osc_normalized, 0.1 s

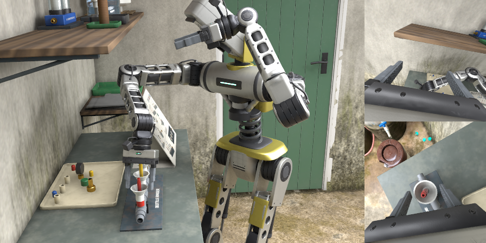R 538 -44 920, 31 18 -93, 50 -86 0, 71. L 432 59 1380, 68 -68 -28, -71 -70 -5, 110. Base. Camera 1276 879 1529, -68 -66 -32, -69 73 -3

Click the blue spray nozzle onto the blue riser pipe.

[-0.020, -0.075, 0.095, 0.001, 0.002, -0.028, -0.30, 0.000, 0.000, 0.000, 0.000, 0.000, 0.000, -1.00, 0.000, 0.000, 0.000]
